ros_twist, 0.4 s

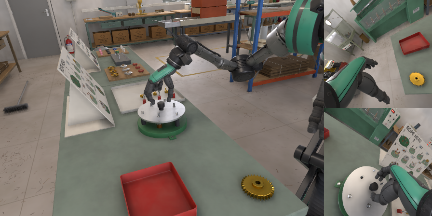R 424 -527 108, 0 0 -100, 83 -56 0, 44, tips 15 17 124, 24 76 125, 6 76 125, -10 41 66, -21 39 60. L 461 1 264, 0 0 -100, -100 0 0, 96, tips 15 12 123, 21 -106 124, 4 -106 125, -13 -107 122, -28 -104 102. Camera 891 87 468, -54 -71 -46, -77 63 -6

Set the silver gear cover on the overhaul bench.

right_twist: {linear: {x: -0.001, y: 0.000, z: -0.027}, angular: {x: 0.00, y: 0.00, z: 0.00}}
right_gripper: {position: 0.044}
right_thumb: {thumb_x: 0.000, thumb_y: 0.000, thumb_z: 0.000}
right_index: {index_x: 0.000, index_y: 0.000, index_z: 0.000}
right_middle: {middle_x: 0.000, middle_y: 0.000, middle_z: 0.000}
right_ring: {ring_x: 0.000, ring_y: 0.000, ring_z: 0.000}
right_little: {little_x: 0.000, little_y: 0.000, little_z: 0.000}
left_twist: {linear: {x: 0.000, y: 0.000, z: 0.000}, angular: {x: 0.00, y: 0.00, z: 0.00}}
left_gripper: {position: 0.096}
left_thumb: {thumb_x: 0.000, thumb_y: 0.000, thumb_z: 0.000}
left_index: {index_x: 0.000, index_y: 0.000, index_z: 0.000}
left_middle: {middle_x: 0.000, middle_y: 0.000, middle_z: 0.000}
left_ring: {ring_x: 0.000, ring_y: 0.000, ring_z: 0.000}
left_little: {little_x: 0.000, little_y: 0.000, little_z: 0.000}
